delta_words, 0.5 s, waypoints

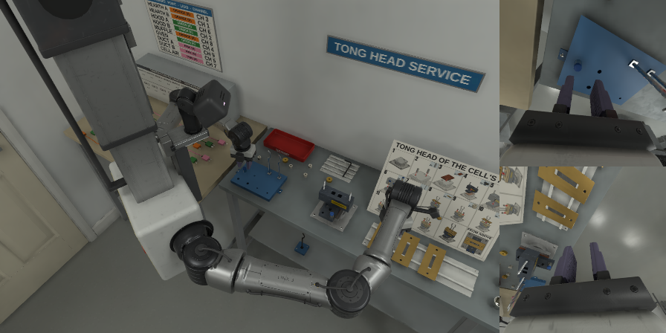R 363 1010 615, 0 100 0, 8 0 -100, 26. L -116 1128 1038, 0 100 0, 94 0 -35, 30. Base. Camera 1215, -6 74 67, 100 8 0

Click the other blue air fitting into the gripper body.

R right 1 tipaway 0 L left 9 down 18 away 8 ccw 1 B500500500
